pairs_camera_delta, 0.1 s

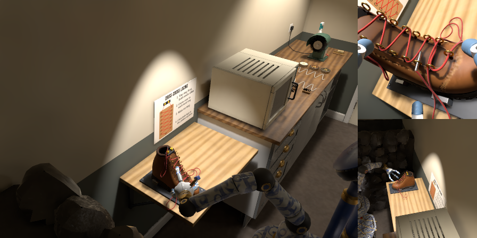R 16 304 1546, -8 -25 96, 32 91 26, 121, tips 0 -68 150, 59 34 149, -60 35 149. Base. Camera 2038, 5 -84 -54

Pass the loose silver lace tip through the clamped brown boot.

grip=-21 thumb thumb_x=+0 thumb_y=+15 thumb_z=+2 index index_x=-10 index_y=-6 index_z=+1 middle middle_x=+10 middle_y=-6 middle_z=+1 | base forward=+0 left=+0 turn_left=+0.0
